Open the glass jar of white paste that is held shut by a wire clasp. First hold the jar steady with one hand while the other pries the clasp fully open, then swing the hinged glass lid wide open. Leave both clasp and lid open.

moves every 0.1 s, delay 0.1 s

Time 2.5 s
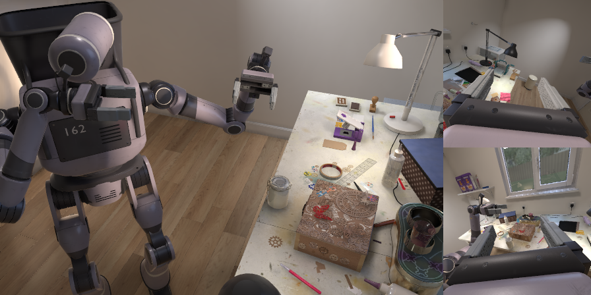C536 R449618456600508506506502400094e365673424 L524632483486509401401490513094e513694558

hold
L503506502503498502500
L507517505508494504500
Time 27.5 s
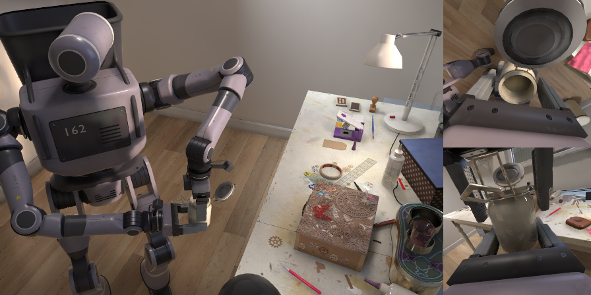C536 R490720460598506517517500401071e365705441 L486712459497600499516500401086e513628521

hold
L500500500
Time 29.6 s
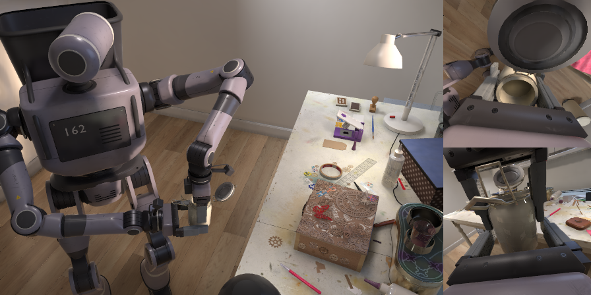C536 R491720460598505517517500401093e365705441 L486714459497600499516500401072e513629520

R478501497 L518498503
R468500495 L529499508500501500500
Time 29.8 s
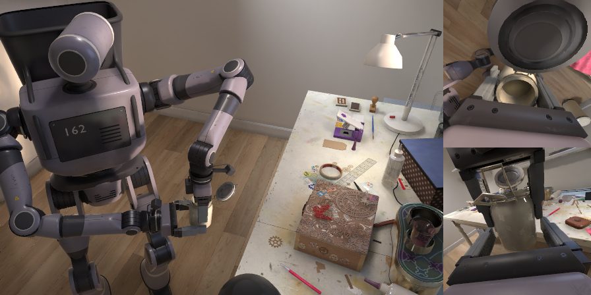C536 R488720459598506517517500401093e364706441 L488714460497600499516500401072e514630521

R464500495 L535501514500504500500
R464497496499500503500e463518507 L539504521500507499500e509505528
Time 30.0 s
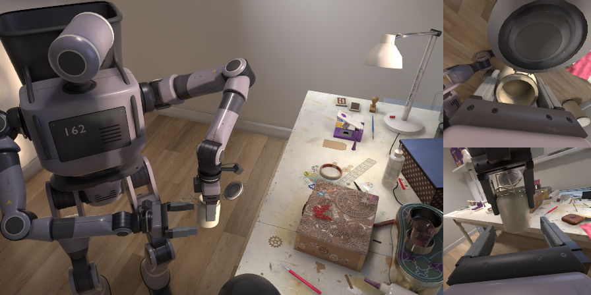C536 R481720458598506516517500401093e357710441 L494714462496600499515500401072e515631524

R466492497498500509500e467520515 L542507527500510499500
R471488497497500515500e478514513 L542508531500511499500
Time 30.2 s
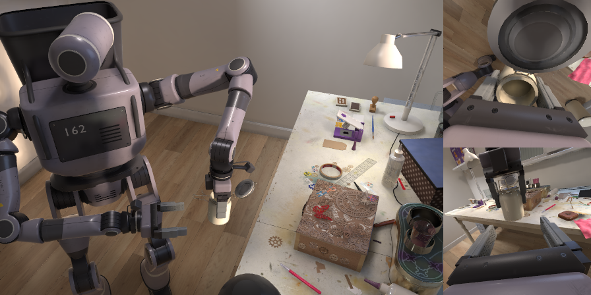C536 R473720457598509516516500401093e348713442 L503716467497600500509500400072e517632530

R477487496497500518500e491503502 L543509533500511500500
R482487497497500519500e501494492 L542509532500512500500
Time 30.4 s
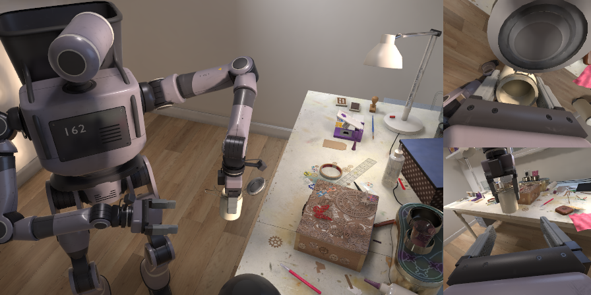C536 R467717456596522516516500401093e343717445 L512718474497600500500500400072e519635538

R484487497497500520500 L542508532500512499500
R484486498497500520500 L542508533500512499500
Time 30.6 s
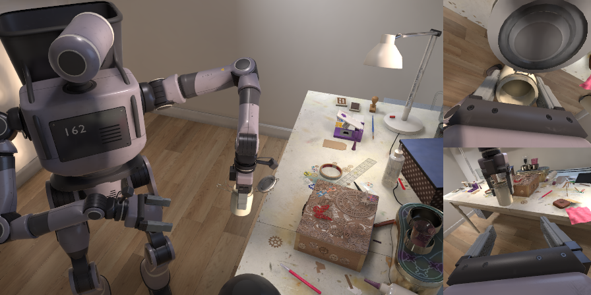C536 R463714455592535515516500401093e343716444 L521720480496600500491499400072e521639546

R484486498497500520500 L542508532500512499500
R483486498497500520500 L543509532501512499500
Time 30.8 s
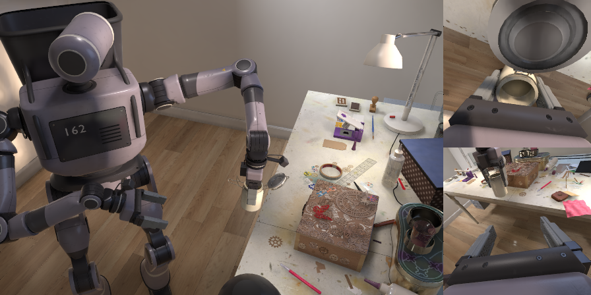C536 R460711455586549514516500401093e345712440 L530722488496600500483499402072e521643554

R482486497497500520500 L543509532501512499500
R483486497497499519500 L540510530500511500500
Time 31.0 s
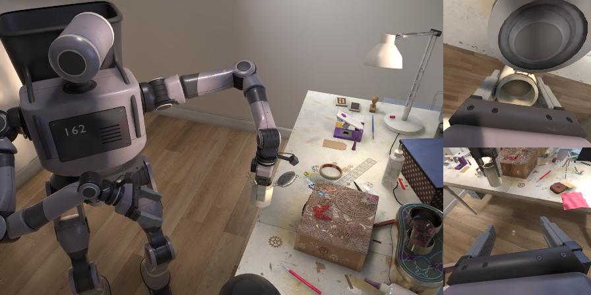C536 R457709454581558513516500401093e348707435 L536724493497600501476500403072e521647559

R485487498497499517500 L535513527500510500500
R488491498498500513500 L527516520500508499500
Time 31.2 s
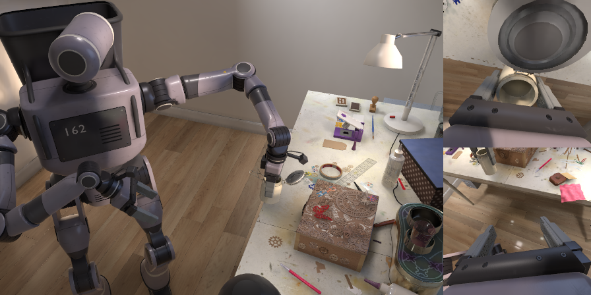C536 R453705453570571512517500401093e351701431 L547727501496600501466499406072e521651563

L515521511
L505520503
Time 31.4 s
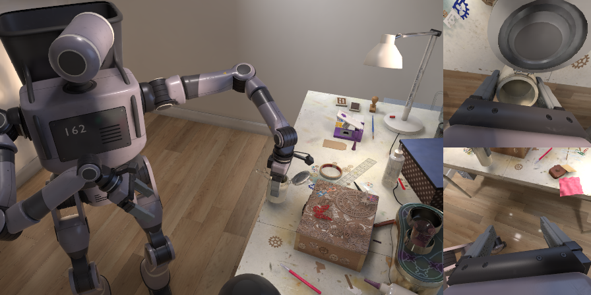C536 R451703453564576511516500401093e354696429 L552732505497600501462500408072e520652564

R500500500 L501516500
L500509500
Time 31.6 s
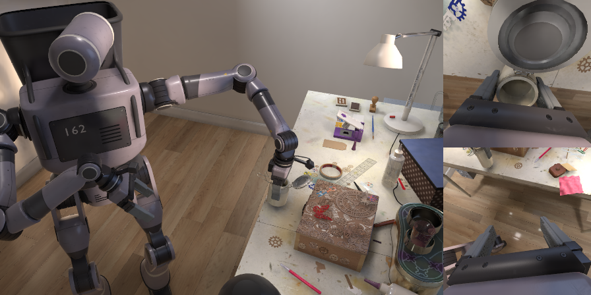C536 R451703453563577511516500401093e354696429 L552736505497600501461500408072e521652562

hold
hold
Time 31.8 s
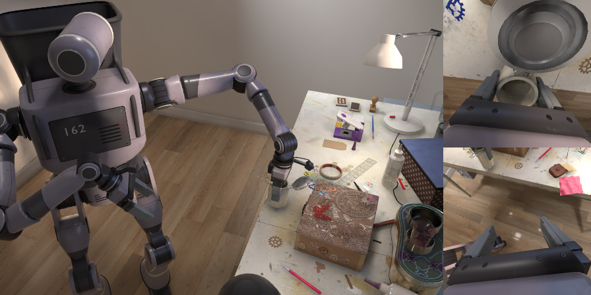C536 R450703453564576511516500401093e355696429 L552737505498600501461500408072e521651561

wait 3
R501501500
hold
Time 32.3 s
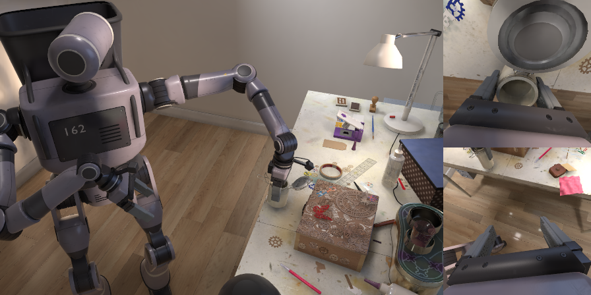C536 R450703453564576511516500401093e354696429 L552737505498600501461500408072e521651561

hold
R501500500
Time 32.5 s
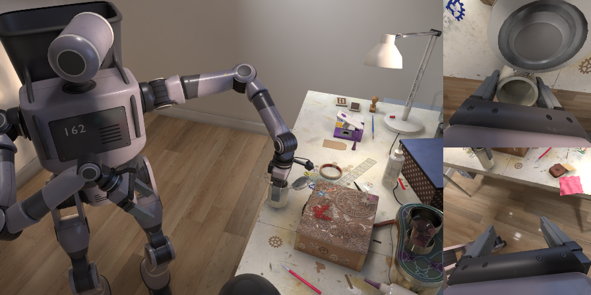C536 R451703453564576511516500401093e354696429 L552737505498600501461500408072e521651561

hold
L499503500500500501522
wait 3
